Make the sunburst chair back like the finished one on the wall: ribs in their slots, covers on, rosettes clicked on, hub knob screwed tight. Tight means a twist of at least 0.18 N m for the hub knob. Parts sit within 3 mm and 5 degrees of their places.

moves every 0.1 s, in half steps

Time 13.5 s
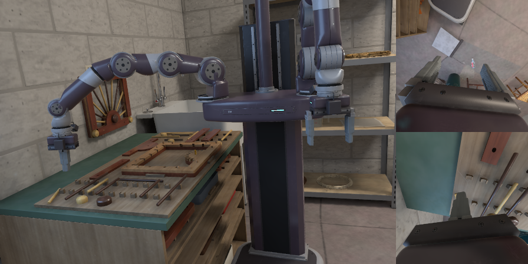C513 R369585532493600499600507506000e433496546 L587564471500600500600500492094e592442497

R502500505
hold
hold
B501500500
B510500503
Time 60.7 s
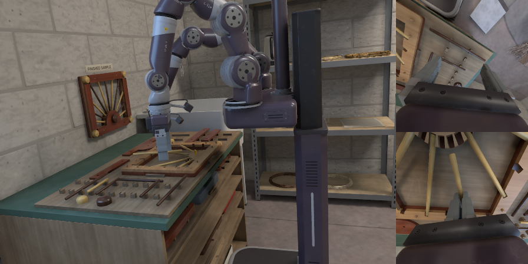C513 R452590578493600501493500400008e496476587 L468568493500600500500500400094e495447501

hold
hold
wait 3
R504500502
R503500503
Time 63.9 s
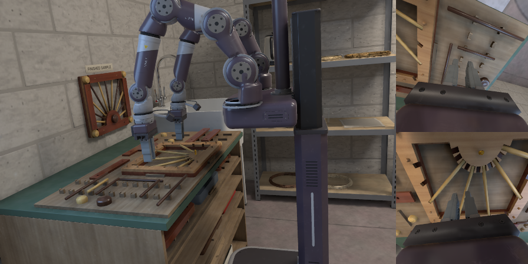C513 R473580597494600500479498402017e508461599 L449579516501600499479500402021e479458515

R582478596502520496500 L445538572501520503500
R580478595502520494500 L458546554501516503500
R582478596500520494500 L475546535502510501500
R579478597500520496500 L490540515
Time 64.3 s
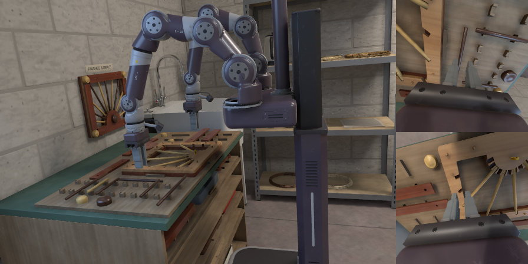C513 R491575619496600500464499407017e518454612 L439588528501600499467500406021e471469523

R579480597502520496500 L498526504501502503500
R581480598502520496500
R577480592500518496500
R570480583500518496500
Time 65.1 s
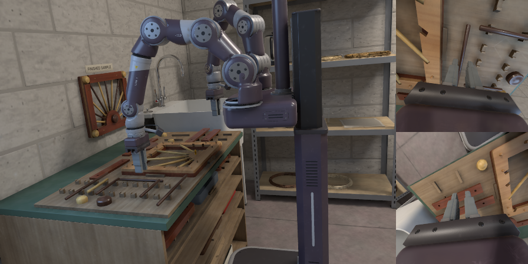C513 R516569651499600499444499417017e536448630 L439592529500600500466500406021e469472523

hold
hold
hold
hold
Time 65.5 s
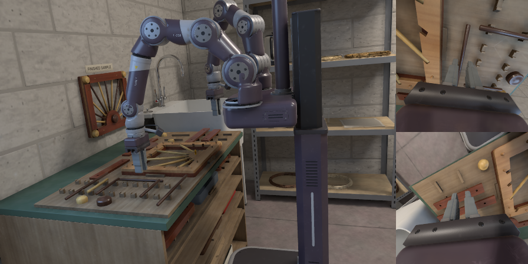C513 R516569651500600499444499417017e536448630 L439592529500600500466500406021e469472523

hold
R501498498
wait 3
L504522500
L507542499
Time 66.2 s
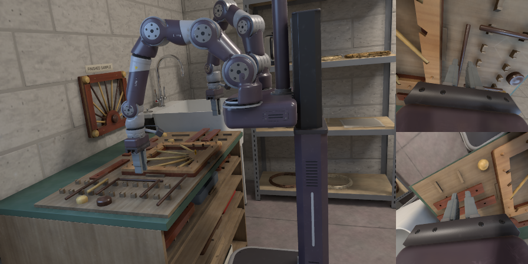C513 R516569651500600499444499417017e536448629 L439594529500600500466500406021e468473524

L505546498
L503538499502498501500
L503522499
L501506498500500500479
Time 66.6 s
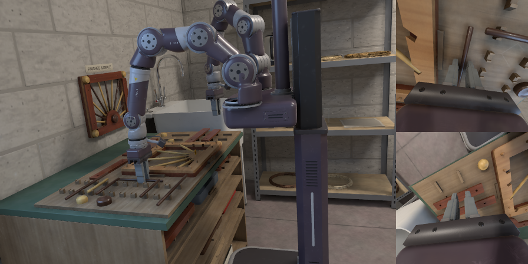C513 R516569651500600499444500417017e536448629 L440602529500600500467500406021e466480524

hold
L503500499
hold
L503496499
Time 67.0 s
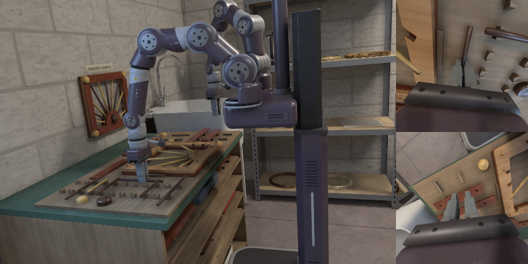C513 R516569651500600499444500417017e536448630 L440602529500600500467500406008e465480524

L503470499
L503442503
L510428528
L517432559
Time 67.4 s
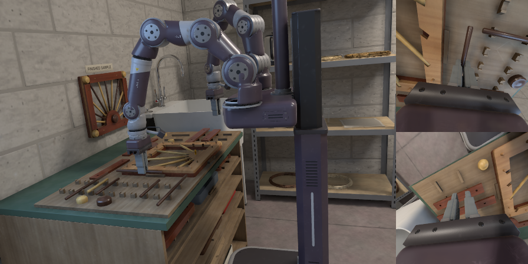C513 R516569651500600499444500417017e536448629 L440592531500600500467500406008e470471525

L525456588
L532484608
L533498619
L536500618
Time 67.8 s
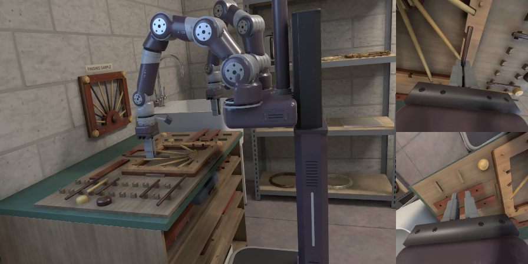C513 R516569651500600499444500417017e536448629 L446586554500600499467499406008e477468539

L535498616
L533498609
L529500598
L524500583
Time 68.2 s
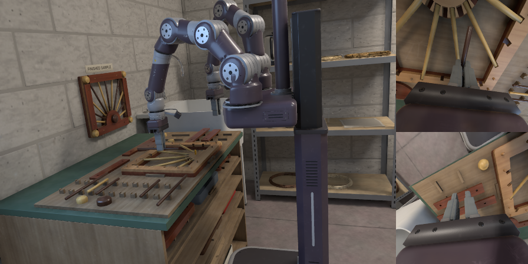C513 R516569651500600499444500417017e536448629 L453586578500600499467499406008e483471553

L520508562
L513518542
L506520522
L502516505
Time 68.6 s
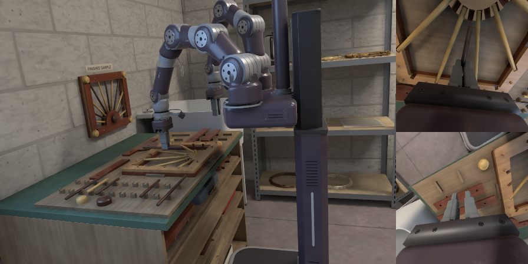C513 R516569651500600499444499417017e536448629 L456590588500600499467499406008e485476559

L503508499502500501500
hold
hold
hold
hold
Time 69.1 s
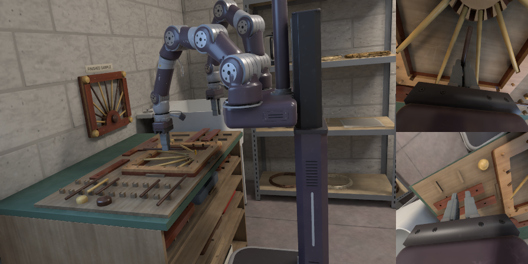C513 R516569651500600499444499417017e536448629 L456591588500600500467500406008e484476560

L516508492
L531516487
L529520486
L522520489500498500500
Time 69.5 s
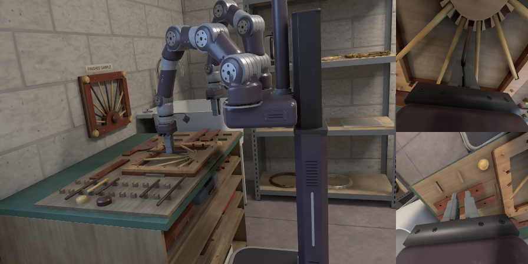C513 R516569651500600499444499417017e536448629 L461594586500600500467500406008e486477560

L511520494
L504520495
L501512498
hold
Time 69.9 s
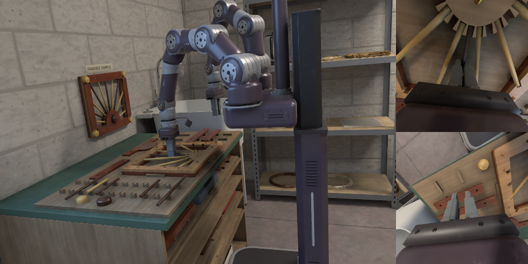C513 R516569651500600499444499417017e536448629 L462598586500600500468500405008e485480561

hold
L501500498500500500510
L501494498500500500509
L501468498
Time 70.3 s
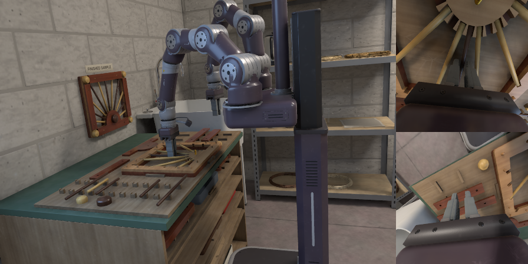C513 R516569651500600499444499417017e536448629 L462597586500600500468500405017e485479561

L501444492500496500500
L495440459500480500500
L490448425500462500504
L485470399500450500500
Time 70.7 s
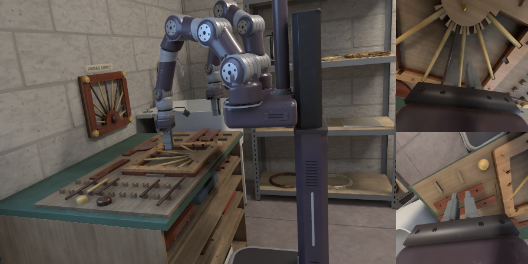C513 R516569651500600499444499417017e536448629 L460585575500600500487500401021e487468553

L482490385500442500500
L483500378500438500500
L483500377498438499500
L483500377498438499500
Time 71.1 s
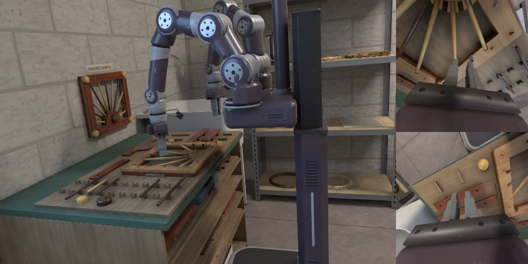C513 R516569651500600499444499417017e536448630 L456585549500600501533501405021e482464538

L483500377498436499500
L481500378498436499500
L483500378498438499500
L483500378497438501500
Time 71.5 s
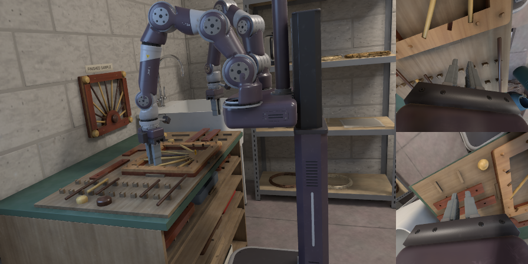C513 R516569651500600499444499417017e536448630 L452585522500600501573500431021e477462521

L483500378497438501500
L484502390497444501500
L488508407498454499500
L493520439498470499500
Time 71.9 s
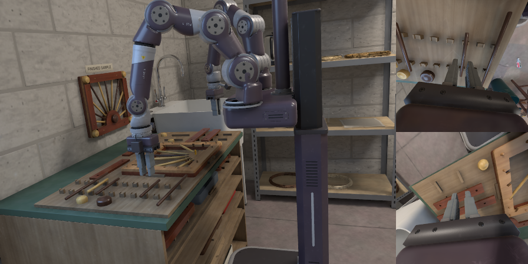C513 R516569651500600499444499417017e536448630 L449587501500600501593500464021e475464505

L498528473497486501500
R502500501 L499520491
hold
hold
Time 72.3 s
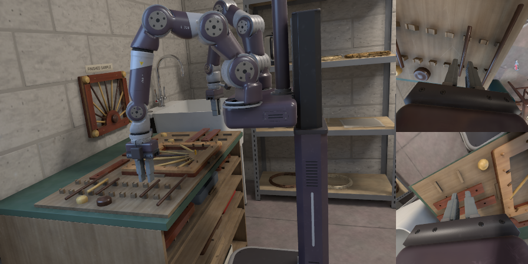C513 R516569651500600499444500417017e536448630 L449590499500600500594500467021e473467502

hold
hold
hold
L504518502
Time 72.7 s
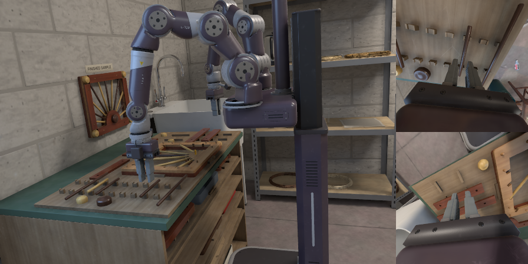C513 R516569651500600499444500417017e536448630 L449591499500600500594500467021e473467502

L506536500
L504540500498500499500
L503534499
L504520500
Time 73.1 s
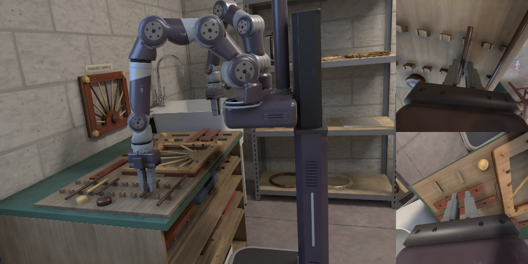C513 R516569651500600499444500417017e536448630 L450599499501600499594499467021e469474502

L503506499499500502479
hold
hold
L502498501
L502492501
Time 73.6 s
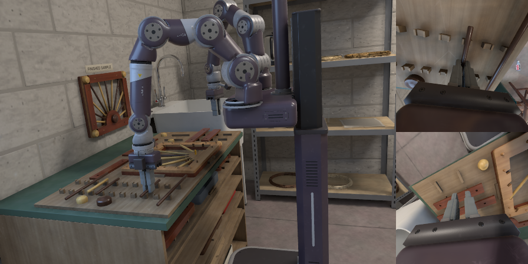C513 R516569651500600499444500417017e536448630 L450599499500600499594500467008e469475502

L502468501
L503442508502504501500
L515442543501514498500
L525456581501524498500
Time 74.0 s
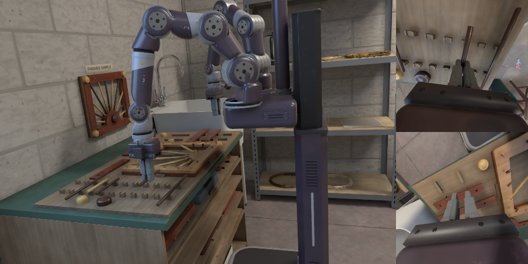C513 R516569651500600500444500417017e536448630 L451590503500600499593500462008e474466506

L530476607500530500500
L533492619503534499500
L537500621503536499500
L536500614503534499500
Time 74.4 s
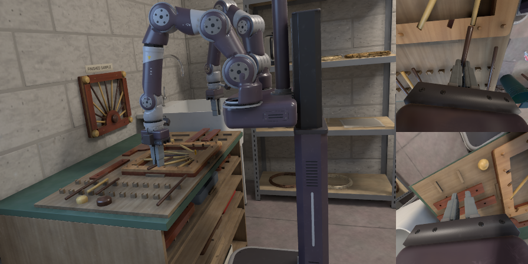C513 R516569651500600499444500417017e536448630 L457587527500600499581500441008e478463523

L532500602503532499500
L527502587503526499500
L520510567503520499500
L516520545503514499500
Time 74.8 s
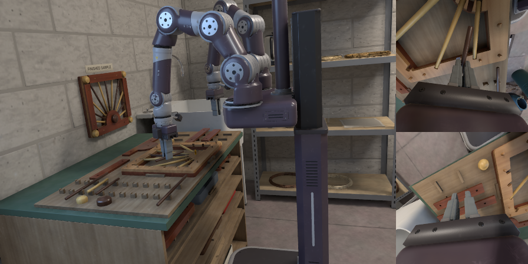C513 R516569651500600499444500417017e536448630 L462588547500600499568500426008e482464537

L510522523503508499500
L504518506
L502510501
L501502498
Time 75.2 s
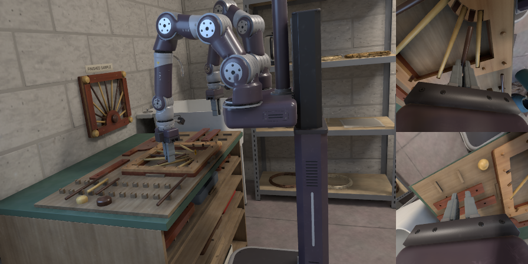C513 R516569651500600499444500417017e536448630 L464592550500600500565500424008e481467540

hold
hold
hold
L513506510
L527514519497500501500
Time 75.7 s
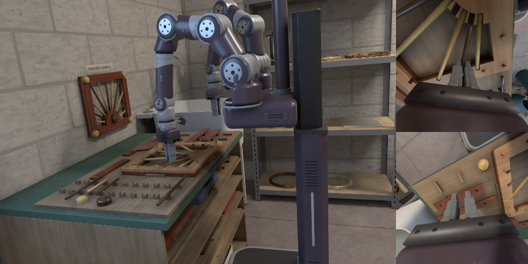C513 R516569651500600499444500417017e536448630 L465593551500600500565500424008e481468541

L526518517
L517520511
L509520506
L502518501
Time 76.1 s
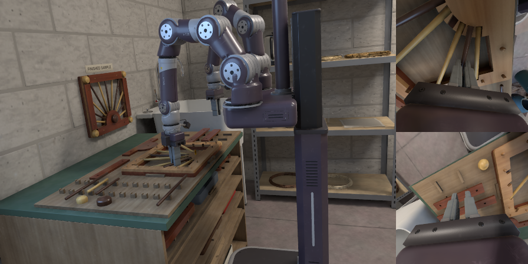C513 R516569651500600499444499417017e536448630 L468598554500600499565499424008e482472545

L501512498
hold
hold
L501498498500500500510
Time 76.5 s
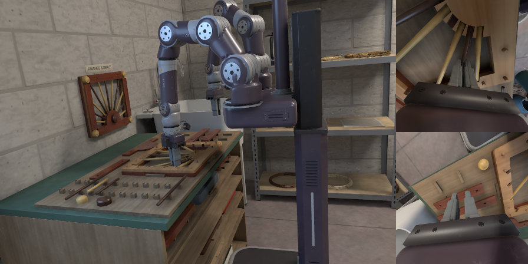C513 R516569651500600499444499417017e536448630 L468599554500600499565499424008e481473546

L501492498500500500509
L501470498
L498446495
L475438481500494500500
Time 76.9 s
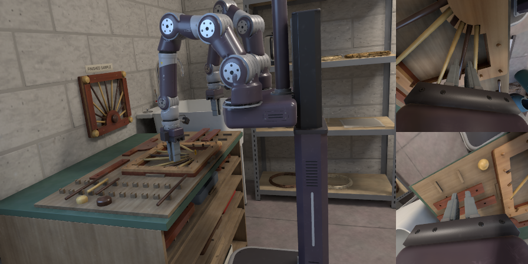C513 R516569651500600499444499417017e536448630 L467591553500600499565500424017e483468544

L448444464500486500504
L424466448500480500500
L409488437500476500500
L404498433500474500500
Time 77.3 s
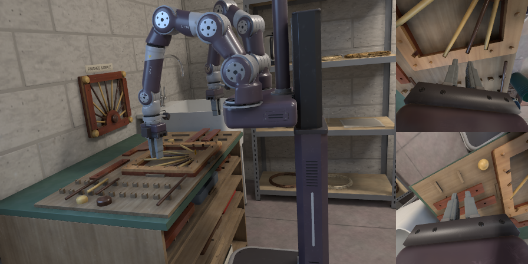C513 R516569651500600499444499417017e536448630 L450585541500600500577500436021e479464533

L404500433500474500500
L404500433499474502500
L404498433499476502500
L404498433499476502500
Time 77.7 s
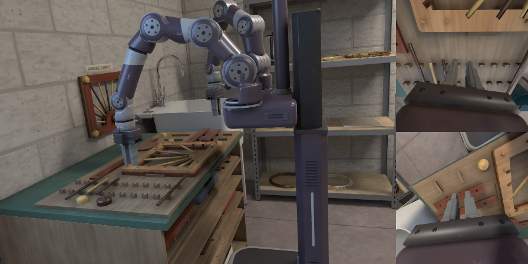C513 R516569651500600499444499417017e536448630 L429585527501600501587500452021e469470522

L407500436497476501500
L414504441497476501500
L430508450499480502500
L457520467498488504500
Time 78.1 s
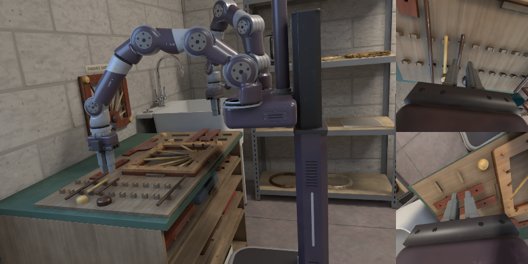C513 R516569651500600499444500417017e536448630 L412586515501600500594499466021e462479514

L480528485
L495518496499498502500
hold
L502500501
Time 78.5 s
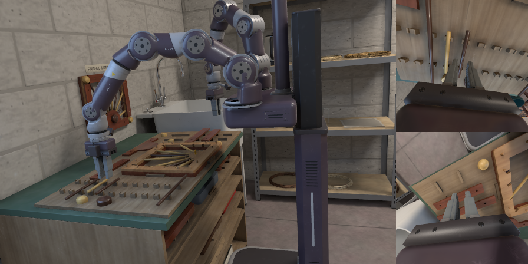C513 R516569651500600499444500417017e536448630 L410590514500600499595500467021e460483513

hold
hold
hold
L501518498
L503540499
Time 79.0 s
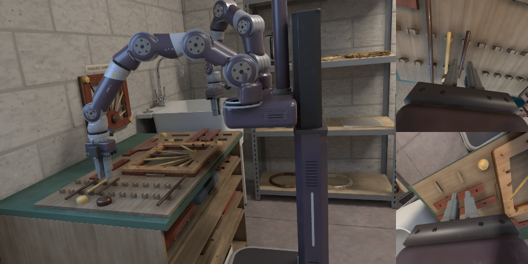C513 R516569651500600499444500417017e536448630 L410591514500600499595500467021e460485513

L503546499
L503538499
L503520499502502501500
L503504499502502501479
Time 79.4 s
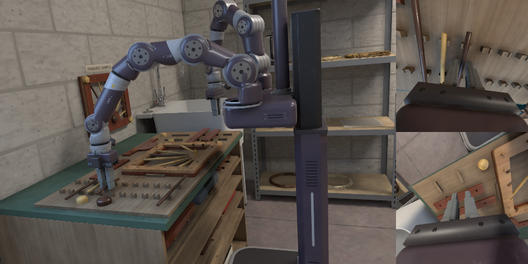C513 R516569651500600499444500417017e536448630 L411600514500600500594500467021e458491513

L501498498500500500500
hold
hold
L502492501
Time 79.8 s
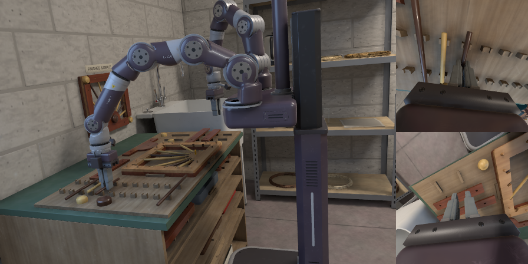C513 R516569651500600499444500417017e536448630 L410600514500600500594500467008e458491513

L502466501
L506442507500504500500
L531440534500528500500
L557454566500552500500
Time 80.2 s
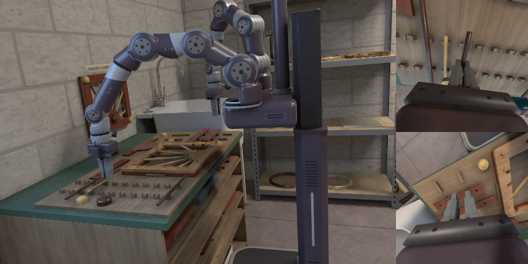C513 R516569651500600500444500417017e536448630 L413590518499600500591500458008e461482515

L570474587500568500500
L577492596501576498500
L579500597499576497500
L581500598501578498500
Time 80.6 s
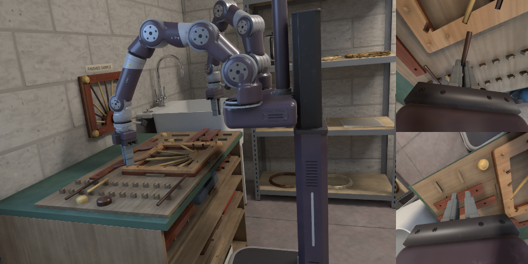C513 R516569651500600499444500417017e536448630 L429587538499600499556500417008e469473528

L581498598501578498500
L581498598501578498500
L581500598501576498500
L581500598501578498500
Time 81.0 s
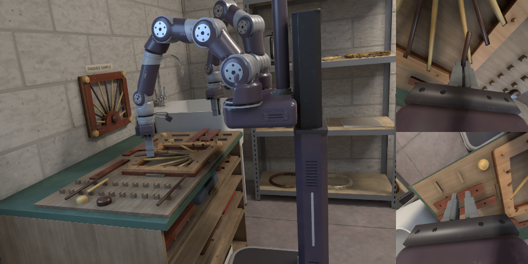C513 R516569651500600499444500417017e536448630 L446587560499600499500499400008e478470543

L581500598503578499500
L581500598503578499500
L581500598501578498500
L579498597501578498500
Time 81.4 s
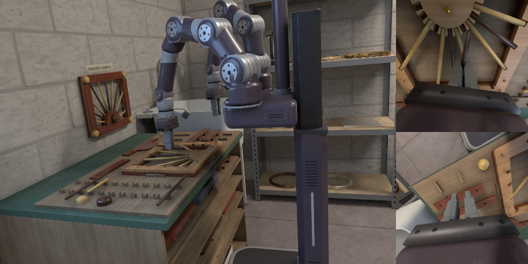C513 R516569651500600499444500417017e536448630 L463587582499600499444499417008e489470556

L579498597503576499500
L576500589503572499500
L568500582501566498500
L557500571501556498500
